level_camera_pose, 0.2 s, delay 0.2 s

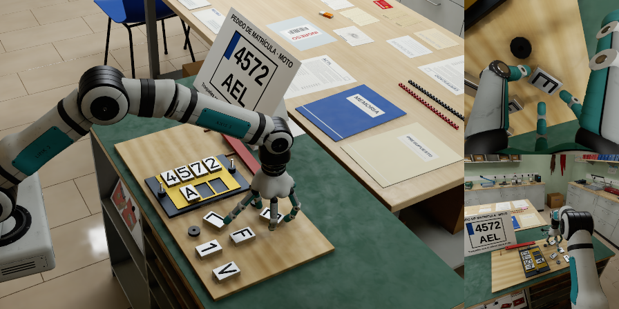R 112 1100 1153, 0 100 0, 62 0 -78, 70, tips 0 -43 146, 113 -37 129, 25 35 147, -25 35 147, -113 -37 129. Base. Camera 1990, 1 62 79, 100 -1 0
R528775538500600500562500422070t500500500i500500500m500500500r500500500l500500500 B500500500

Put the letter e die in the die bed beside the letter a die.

R528777538500600500562500422050t500511498i494502505m493491498r507491498l506502505
